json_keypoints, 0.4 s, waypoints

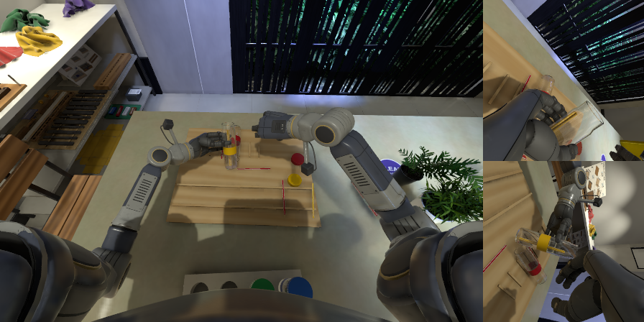R 508 -85 205, 63 -1 -78, 8 100 5, 21, tips 15 29 125, 24 65 126, 6 65 125, -10 40 66, -22 39 59. L 526 50 148, 5 -100 -1, -86 -5 50, 41, tips 15 -18 124, 21 -74 125, 4 -74 125, -13 -75 122, -27 -70 109. Base. Head 0 57. Camera 103 0 668, 54 0 -84, 0 -100 0
{"right": {"points": [432.9, -83.5, 298.3, 506.3, -105.1, 203.6, 509.6, -64.1, 205.8], "thumb": [15.3, 28.6, 124.6], "index": [23.7, 65.1, 125.7], "middle": [6.2, 64.6, 125.1], "ring": [-9.7, 40.5, 65.7], "little": [-21.8, 39.3, 58.8]}, "left": {"points": [520.1, 169.6, 149.5, 499.8, 48.2, 163.3, 552.3, 51.2, 132.8], "thumb": [14.9, -18.2, 124.3], "index": [20.7, -73.8, 125.3], "middle": [3.7, -74.2, 125.4], "ring": [-13.1, -74.5, 121.8], "little": [-27.4, -69.7, 109.2]}, "base": [0.0, 0.0, 0.000], "head": [-0.001, 0.999]}

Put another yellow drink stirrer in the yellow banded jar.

{"right": {"points": [396.3, -175.1, 271.2, 431.9, -196.9, 156.9, 437.6, -156.2, 158.2], "thumb": [15.3, 28.7, 124.6], "index": [23.4, 65.7, 125.7], "middle": [6.2, 64.7, 125.1], "ring": [-9.7, 40.5, 65.2], "little": [-20.8, 39.3, 59.8]}, "left": {"points": [519.1, 149.5, 149.2, 505.3, 28.5, 159.3, 545.1, 30.8, 136.1], "thumb": [15.9, -56.2, 111.3], "index": [20.8, -52.8, 120.1], "middle": [4.6, -61.7, 121.4], "ring": [-12.8, -69.4, 120.9], "little": [-27.4, -69.0, 109.2]}, "base": [0.2, 0.0, 0.000], "head": [-0.001, 0.997]}
